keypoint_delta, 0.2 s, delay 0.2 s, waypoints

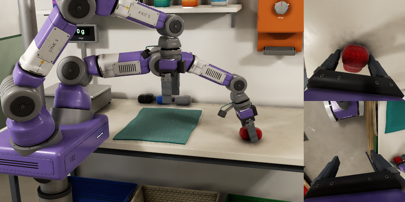R 51 349 1274, 0 100 0, 29 0 96, 94. L 372 590 1519, 29 96 1, -5 0 100, 82. Camera 1469, -1 28 96, 100 3 0

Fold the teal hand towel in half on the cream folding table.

R495505511511500502492500498 L494480500499499501499499501
